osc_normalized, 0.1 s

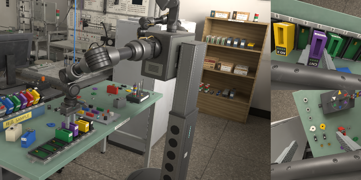R 495 -376 313, 0 0 -100, -13 99 0, 110. L 277 609 89, 0 0 -100, -12 99 0, 32. Base. Camera -720 1555 761, 51 -80 -31, -82 -56 9

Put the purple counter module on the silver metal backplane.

[0.000, 0.000, 0.000, 0.000, 0.000, 0.000, -1.00, 0.000, 0.000, -0.023, 0.000, 0.000, 0.000, 0.59, 0.000, 0.000, 0.000]
